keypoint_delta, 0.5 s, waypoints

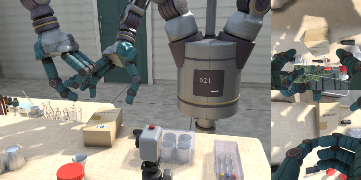R -242 297 834, 25 97 -8, 95 -26 -19, 0, tips 0 0 232, 37 17 173, 0 18 173, -37 17 173. L -117 347 945, -27 81 -52, 92 6 -38, 137, tips 0 85 232, 37 -164 207, 0 -81 235, -37 -164 207. Camera 470, -2 33 94, 100 5 0

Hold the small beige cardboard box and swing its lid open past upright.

R500504501500499501501499501t500500500i500500500m500500500r500500500 L497502498500498494494499504t500500500i500500500m500500500r500499499
